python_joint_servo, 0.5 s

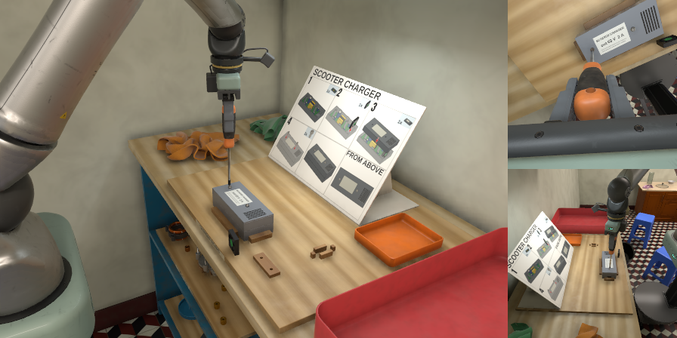R joints 14 34 54 98 -30 64 -110, 504 216 1034, 0 0 -100, -36 -93 0, 32. Torso joints 534. Camera 119 -633 1391, 42 79 -45, 88 -47 1
arm.servo_j([0.246, 0.589, 0.941, 1.719, -0.522, 1.110, -1.913])
arm.gripper.move(0.032)
torso.move(0.534)

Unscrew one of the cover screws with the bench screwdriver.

arm.servo_j([0.074, 0.494, 0.678, 1.721, -0.350, 1.048, -0.963])
arm.gripper.move(0.022)
